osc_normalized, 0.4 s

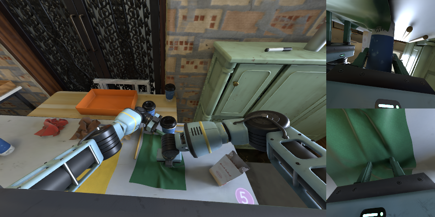R 367 -12 13, 1 0 -100, -2 -100 0, 50. L 524 -9 79, -36 -89 -26, 93 -37 -1, 65. Base. Head 3 45. Camera 160 4 630, 71 4 -71, 5 -100 0

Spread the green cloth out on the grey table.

[-0.008, 0.003, 0.006, 0.000, 0.000, 0.000, 0.09, -0.008, -0.005, -0.004, 0.001, 0.002, 0.068, -0.07, 0.000, 0.000, 0.000, 0.000, 0.000]
